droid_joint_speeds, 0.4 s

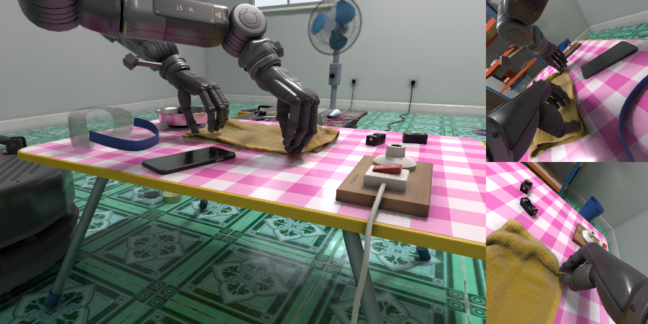R joints 66 17 -22 51 -7 -64 63, 728 -364 351, -2 -2 -100, 67 -74 0, 0, tips 16 37 125, 23 52 126, 4 51 125, -13 47 122, -27 49 109. L joints 75 1 -86 63 23 -25 31, 590 -178 356, 15 -20 -97, -58 78 -25, 40, tips 15 -20 125, 21 -74 125, 4 -74 125, -13 -75 122, -27 -77 109. Torso joints 17. Camera 479 -911 492, 25 92 -28, 96 -27 -1

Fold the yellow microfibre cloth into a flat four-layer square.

[0.16, -0.08, -0.10, 0.13, -0.08, -0.46, -0.20, 1.00, 0.000, 0.000, 0.000, 0.000, 0.000, 0.000, 0.000, 0.000, 0.000, 0.000, 0.000, 0.000, 0.000, 0.000, 0.000, 0.00, 0.00, 0.00, 0.00, 0.00, 0.00, 0.00, 0.56, 0.000, 0.000, 0.000, 0.000, 0.000, 0.000, 0.000, 0.000, 0.000, 0.000, 0.000, 0.000, 0.000, 0.000, 0.000, 0.001]
